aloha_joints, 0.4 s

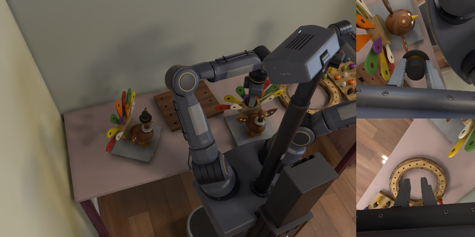R joints -46 -33 -43 106 -43 99 54, 241 -420 326, 0 0 -100, 80 59 0, 18. L joints -22 38 59 97 -35 86 146, 248 -90 311, -1 1 -100, -82 57 1, 33. Torso joints 528. Base. Camera -413 538 1318, 55 -25 -79, -42 -91 0
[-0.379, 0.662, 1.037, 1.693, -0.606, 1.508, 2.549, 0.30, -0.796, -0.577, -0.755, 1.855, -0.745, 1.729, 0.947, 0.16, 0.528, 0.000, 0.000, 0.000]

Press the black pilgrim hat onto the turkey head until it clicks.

[-0.563, 0.860, 0.960, 1.578, -0.712, 1.461, 2.578, 0.00, -0.796, -0.575, -0.752, 1.852, -0.742, 1.732, 0.948, 0.16, 0.527, 0.000, 0.000, 0.000]
